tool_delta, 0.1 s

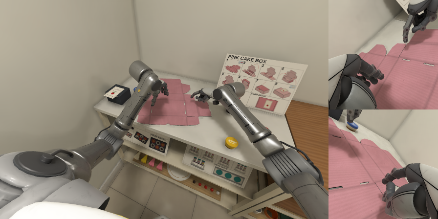R 225 523 605, -11 98 17, -53 -21 82, 0, tips 27 86 101, 31 119 131, 6 43 71, -11 40 63. L -23 456 570, 0 100 0, -56 0 -83, 104, tips 9 10 133, 25 -112 135, 6 -113 135, -11 -113 131. Base. Head 25 43. Camera 1432, 0 69 73, 100 0 0

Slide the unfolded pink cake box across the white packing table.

R500500500t500500500i500500500m500500499r500500500 L462503532501500511500 E499500
